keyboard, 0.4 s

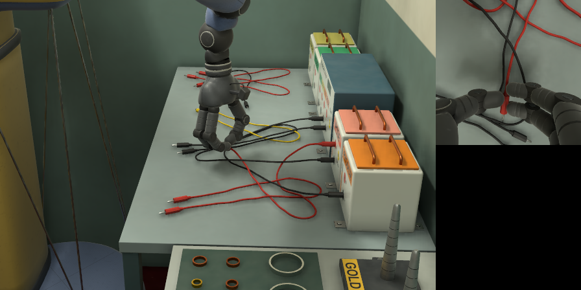R 15 640 1344, 7 99 -8, -73 0 -69, 2, tips 0 -18 159, 15 6 161, -15 8 160. Base. Camera 682, 0 43 90, 100 0 0

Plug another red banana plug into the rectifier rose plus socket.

> d26 r50 w26 i2 e32 j1 x2 thumb 0 3 -1 index 0 -3 -1 middle 0 -2 -1
